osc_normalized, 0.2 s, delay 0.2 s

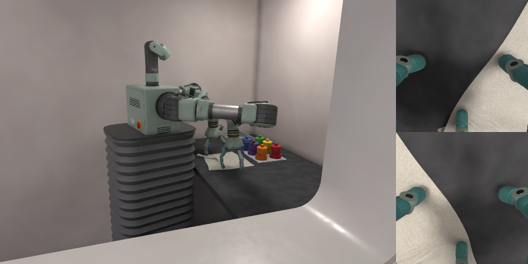R 357 -241 901, 3 -11 -99, -94 -34 1, 100, tips 0 -58 146, 50 29 146, -51 29 147. L 402 26 901, 7 9 -99, 77 -64 -1, 100, tips 0 58 147, 50 -29 146, -50 -29 146. Base. Camera -479 -1257 1396, 50 83 -24, 86 -52 1

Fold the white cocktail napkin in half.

[0.003, -0.002, -0.006, -0.004, 0.023, -0.001, -0.40, 0.000, 0.000, 0.000, 0.000, 0.000, 0.000, 0.000, 0.000, 0.000, 0.002, 0.001, -0.005, 0.013, 0.028, -0.007, -0.42, 0.000, 0.000, 0.000, 0.000, 0.000, 0.000, 0.000, 0.000, 0.000, 0.000, 0.000, 0.000]
